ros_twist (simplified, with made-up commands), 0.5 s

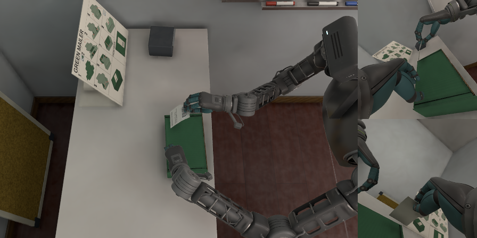R 585 -83 955, 82 -3 -57, 57 -1 82, 0, tips 15 41 123, 21 52 125, 4 53 124, -12 47 121. L 623 96 899, 6 -20 -98, -30 93 -21, 32, tips 15 -23 124, 21 -70 125, 4 -70 125, -13 -71 122. Base. Camera 615 545 2147, 0 -44 -90, -100 0 0

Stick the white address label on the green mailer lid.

right_twist: {linear: {x: -0.001, y: 0.134, z: 0.000}, angular: {x: 0.00, y: 0.00, z: 0.04}}
right_gripper: {position: 0.000}
right_thumb: {thumb_x: 0.000, thumb_y: 0.000, thumb_z: 0.000}
right_index: {index_x: 0.000, index_y: 0.000, index_z: 0.000}
right_middle: {middle_x: 0.000, middle_y: 0.000, middle_z: 0.000}
right_ring: {ring_x: 0.000, ring_y: 0.000, ring_z: 0.000}
left_twist: {linear: {x: 0.021, y: -0.022, z: 0.010}, angular: {x: 0.08, y: 0.02, z: -0.02}}
left_gripper: {position: 0.032}
left_thumb: {thumb_x: 0.000, thumb_y: 0.000, thumb_z: 0.000}
left_index: {index_x: 0.000, index_y: 0.000, index_z: 0.000}
left_middle: {middle_x: 0.000, middle_y: 0.000, middle_z: 0.000}
left_ring: {ring_x: 0.000, ring_y: 0.000, ring_z: 0.000}
cmd_vel: {linear: {x: 0.000, y: 0.000}, angular: {z: 0.000}}
